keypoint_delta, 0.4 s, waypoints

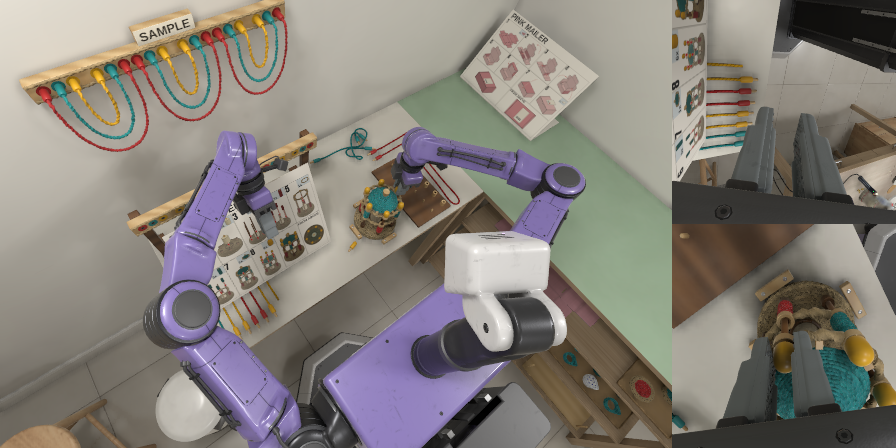R 282 927 594, 0 100 0, 20 0 -98, 17. L -88 783 367, 28 87 -41, 50 -50 -71, 19. Base. Camera 1096, 8 89 44, 100 -9 0

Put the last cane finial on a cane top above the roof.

R500502500497500515503500486 L500500500 B500500500
